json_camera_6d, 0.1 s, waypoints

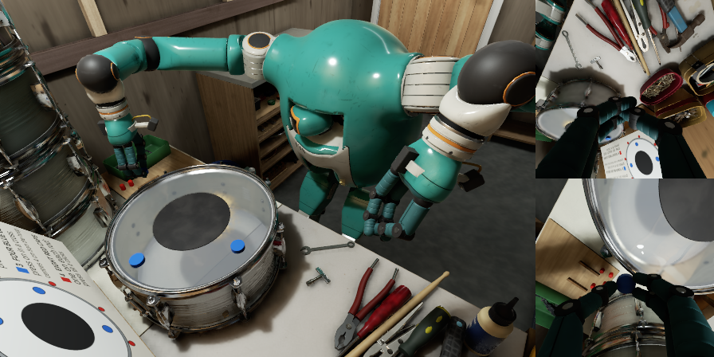R -314 -26 734, 8 77 64, 5 64 -77, 20, tips 0 -19 145, 12 19 146, -12 18 147. L 162 75 438, -33 77 55, 2 59 -81, 0, tips 0 -1 139, 12 7 141, -12 0 145. Base. Camera 1378, -7 -77 -64
{"right": {"position": [-0.314, -0.026, 0.734], "rotation": [0.995, -0.097, -0.012, 0.053, 0.636, -0.770], "gripper": 0.020, "thumb": [0.000, -0.019, 0.145], "index": [0.012, 0.019, 0.146], "middle": [-0.012, 0.018, 0.147]}, "left": {"position": [0.162, 0.075, 0.438], "rotation": [0.944, 0.258, 0.207, 0.017, 0.588, -0.809], "gripper": 0.000, "thumb": [0.000, -0.001, 0.139], "index": [0.012, 0.007, 0.141], "middle": [-0.012, 0.000, 0.145]}, "base": [0.000, 0.000, 0.000]}

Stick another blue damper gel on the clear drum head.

{"right": {"position": [-0.279, 0.009, 0.708], "rotation": [0.992, -0.122, 0.020, 0.093, 0.632, -0.769], "gripper": 0.005, "thumb": [0.000, -0.014, 0.144], "index": [0.012, 0.017, 0.145], "middle": [-0.012, 0.014, 0.146]}, "left": {"position": [0.163, 0.076, 0.438], "rotation": [0.944, 0.258, 0.207, 0.017, 0.589, -0.808], "gripper": 0.000, "thumb": [0.000, 0.006, 0.142], "index": [0.012, -0.006, 0.147], "middle": [-0.012, -0.007, 0.148]}, "base": [0.000, 0.000, -0.001]}
